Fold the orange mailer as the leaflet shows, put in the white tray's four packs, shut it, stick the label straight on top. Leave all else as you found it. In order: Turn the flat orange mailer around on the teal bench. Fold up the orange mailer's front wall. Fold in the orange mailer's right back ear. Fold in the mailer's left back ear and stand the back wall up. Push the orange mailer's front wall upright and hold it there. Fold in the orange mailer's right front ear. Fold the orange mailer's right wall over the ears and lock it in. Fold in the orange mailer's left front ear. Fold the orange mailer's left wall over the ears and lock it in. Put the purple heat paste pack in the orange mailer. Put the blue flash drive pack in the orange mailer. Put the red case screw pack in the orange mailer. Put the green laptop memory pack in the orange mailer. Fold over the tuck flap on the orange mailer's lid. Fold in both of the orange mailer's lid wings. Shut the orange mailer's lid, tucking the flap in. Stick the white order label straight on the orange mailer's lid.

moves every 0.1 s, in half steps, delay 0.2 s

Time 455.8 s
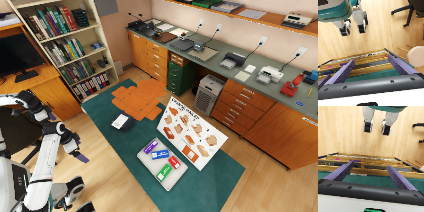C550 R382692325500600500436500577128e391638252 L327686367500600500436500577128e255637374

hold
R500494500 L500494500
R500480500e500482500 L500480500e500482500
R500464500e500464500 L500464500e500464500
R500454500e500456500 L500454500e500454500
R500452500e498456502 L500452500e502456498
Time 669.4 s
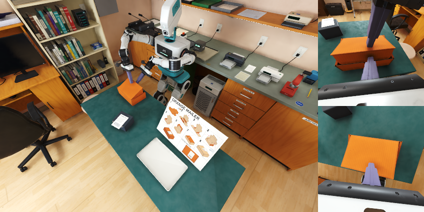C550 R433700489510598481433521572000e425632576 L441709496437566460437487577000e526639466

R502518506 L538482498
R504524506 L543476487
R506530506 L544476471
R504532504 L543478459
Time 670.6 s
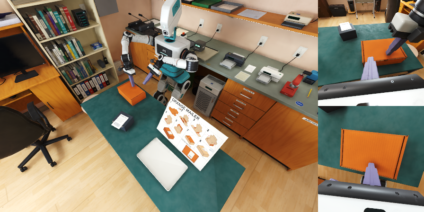C550 R435712491510598481434521572000e422636578 L462697480437566460437487577000e557635455

hold
hold
hold
R500484500 L499492482512496495510
R500466502500500500510 L502480464527494492513
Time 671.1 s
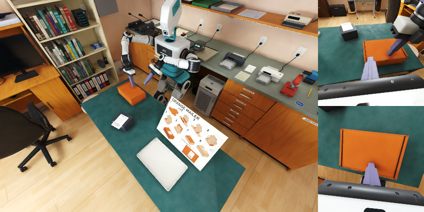C550 R435713491510598481434521572000e422636578 L463696479437566459437487577000e558635455

R505448512500500500508 L506464446543492489500
R510440527500500500516 L506454436555492486522
R515436539 L505448430559492486500
R517438549500500500521 L505448430559492486509
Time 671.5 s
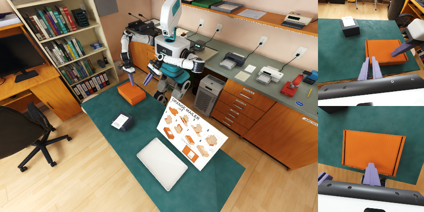C550 R435705493510598481434521572000e422631581 L464691470444578474432474569021e570637454

R519440551 L504452432559492486500
R517444549502500500524e503464544 L504454436557492486503
R513456541 L503462450545492489500
R510468529 L500474464531494492500
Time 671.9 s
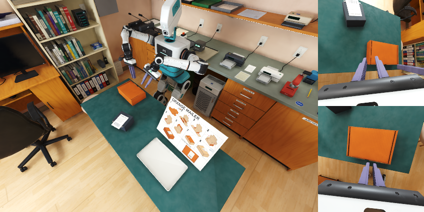C550 R439690504510598480434521572030e422623592 L465678453455588513424454545034e568639453

R507482516 L499486480516496495500
hold
L500500498
hold
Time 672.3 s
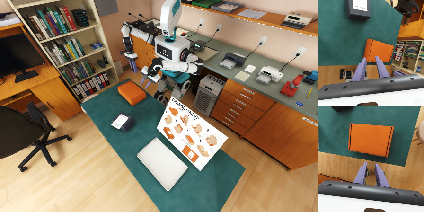C550 R441685508510598481434521572030e422621595 L465675448458587526421451536034e562639453

hold
R500494500 L500492500e502488502
R500480500e502478500 L500478500e502474502
R500462500e502464500 L500464500e500462502
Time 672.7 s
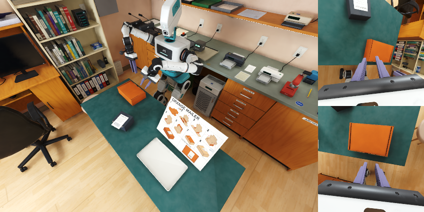C550 R441685508510598481434521572030e422621595 L465675448458587525421451536034e562638453

R500450500e502458500 L500452500e498456502
R500452500e500458500 L500452500e498458502
R500458498e500458500 L500456500e498460500
R500458498e500458500 L500458500e500458500
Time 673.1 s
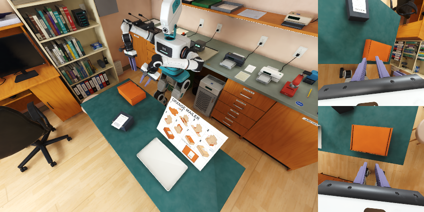C550 R441676508510598481434521572030e423612595 L465666448457587525421451536034e562629454

R500458500e500458500 L500458500e500458500
R500460500e500460500 L500462500e500460500
R500468500e498462502 L500468500e502464498
R500482500e496470502 L500480500e504472498
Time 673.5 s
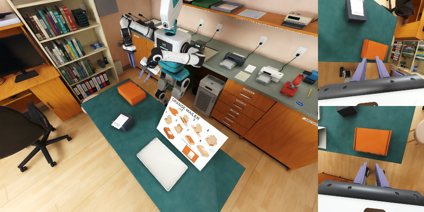C550 R441667508510598481434521572030e423603595 L465656448458587525421451536034e562620454

hold
hold
hold
hold
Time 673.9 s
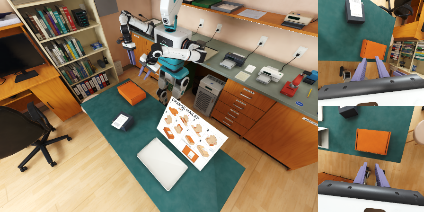C550 R441664508510598481434521572030e422599595 L465653448458587525421451536034e562616453

hold
B500500498
B501500494
B502500488
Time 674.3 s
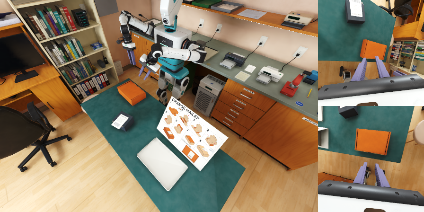C550 R441664508510598481434521573030e422599595 L465653449458587525421451536034e562616453

B504500481
B505500474
L498500500 B506500468
R498500502 B507500462
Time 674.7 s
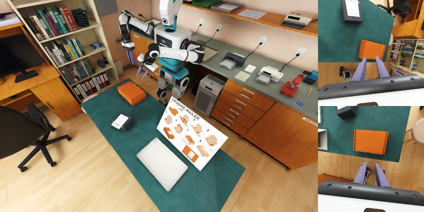C550 R437664512509598481437521575030e422599600 L459653451459587527422451540034e554616451

L498500502 B508500456
B509499450
B510499445
B511499440
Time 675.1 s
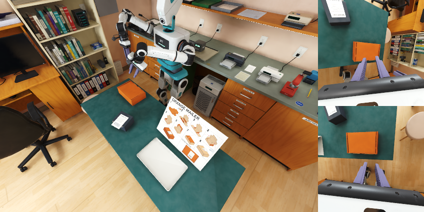C550 R427664522507598480447521582030e423599613 L441653459462587532428451549034e534616448

B511500436
B512499432
L500500502 B513499428
R500500502 B514499425
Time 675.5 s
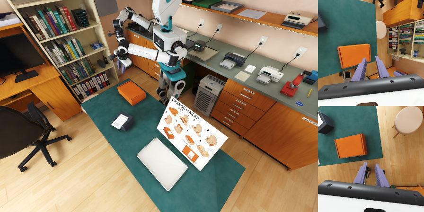C550 R414664541503598479463521591030e428599631 L417653476469587538438451561034e505616447

L498500502 B514499422
B514499419
B515499418
B515499417
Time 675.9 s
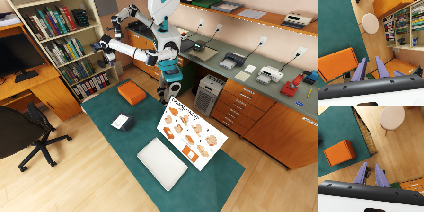C550 R404664566498598479485521597030e438599652 L391653503479587544454451574034e470616455

B515499416
B515499415
R502498502500502500500 B516499415
B515499416
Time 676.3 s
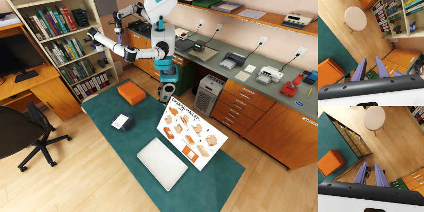C550 R399664596493598480510521597030e454599670 L371653538491587548474451583034e435616472

B515499418
B514499420
R500500500 B514499422
B514499425
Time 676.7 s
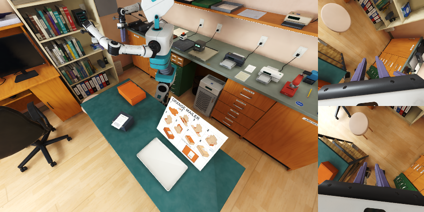C550 R404664630487598483538521590030e474599684 L360653582505587549499451587034e406616497

B513499429
B512499432
R500500498 B511499436
B511499441
